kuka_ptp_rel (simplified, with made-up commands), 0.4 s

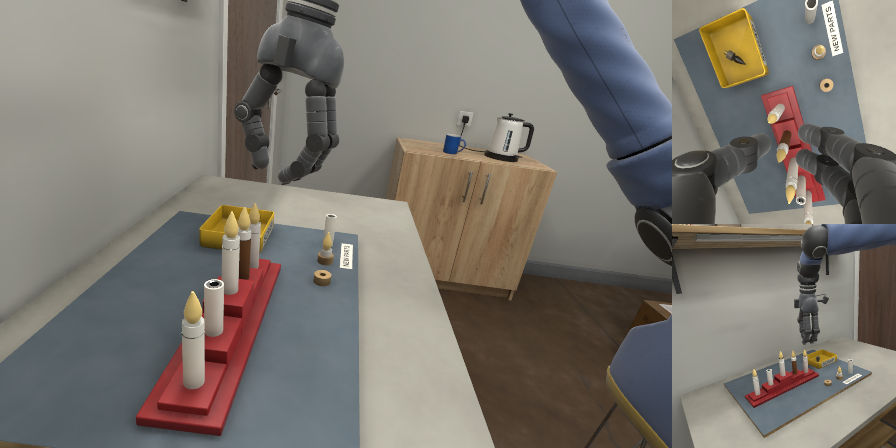R joints 143 21 -124 93 -74 39 -2, 797 -122 1060, 15 -1 -99, -91 40 -14, 27, tips 0 -26 177, 15 24 178, -15 24 178. Torso joints 403. Camera 738 411 1198, -5 -92 -38, -99 1 12

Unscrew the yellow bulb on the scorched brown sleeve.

PTP_REL {A1 -3.30, A2 -7.67, A3 -4.52, A4 -10.85, A5 -0.71, A6 10.03, A7 21.21}
GRIP(27.9)
